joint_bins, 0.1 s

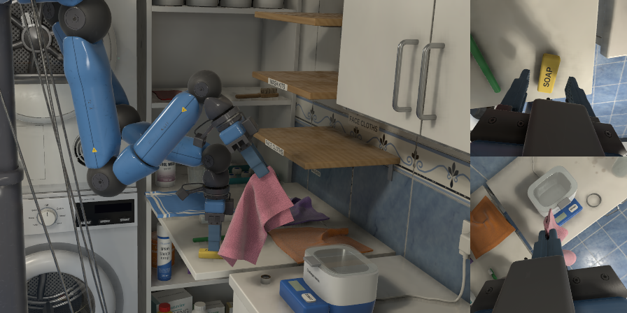R joints 32 2 140 1 -104 -1, 430 -428 293, 52 -30 -80, -50 -87 0, 4. L joints -54 31 56 0 -87 31, 398 -218 45, 0 0 -100, -38 -92 0, 60. Torso joints 804. Base. Camera -122 -1687 677, 35 90 -25, 94 -35 3

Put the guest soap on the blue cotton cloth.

128 128 128 128 128 128 6 128 128 126 128 130 128 154 128 128 128 128
